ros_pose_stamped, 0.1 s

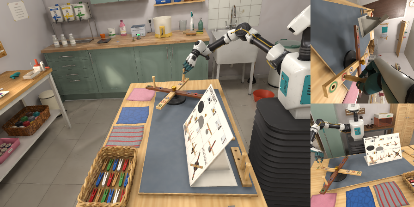R 600 -425 161, 67 4 -74, -4 100 1, 4, tips 16 32 124, 16 56 126, 7 45 63, -10 43 56, -22 42 50. Base. Camera 564 1014 770, 16 -84 -51, -99 -13 -10
pose: {position: {x: 0.5996, y: -0.4254, z: 0.1613}, orientation: {x: -0.019, y: 0.933, z: 0.012, w: 0.360}}
gripper: {position: 0.0038}
thumb: {thumb_x: 0.0160, thumb_y: 0.0320, thumb_z: 0.1243}
index: {index_x: 0.0159, index_y: 0.0562, index_z: 0.1257}
middle: {middle_x: 0.0067, middle_y: 0.0453, middle_z: 0.0626}
ring: {ring_x: -0.0101, ring_y: 0.0432, ring_z: 0.0557}
little: {little_x: -0.0219, little_y: 0.0419, little_z: 0.0505}
base: {forward: 0.0000, left: 0.0000, turn_left: 0.000}

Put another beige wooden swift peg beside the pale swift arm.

pose: {position: {x: 0.6089, y: -0.4242, z: 0.1601}, orientation: {x: -0.019, y: 0.947, z: 0.012, w: 0.320}}
gripper: {position: 0.0000}
thumb: {thumb_x: 0.0166, thumb_y: 0.0444, thumb_z: 0.1203}
index: {index_x: 0.0176, index_y: 0.0437, index_z: 0.1210}
middle: {middle_x: 0.0066, middle_y: 0.0449, middle_z: 0.0628}
ring: {ring_x: -0.0104, ring_y: 0.0426, ring_z: 0.0559}
little: {little_x: -0.0215, little_y: 0.0419, little_z: 0.0504}
base: {forward: 0.0000, left: 0.0002, turn_left: 0.000}
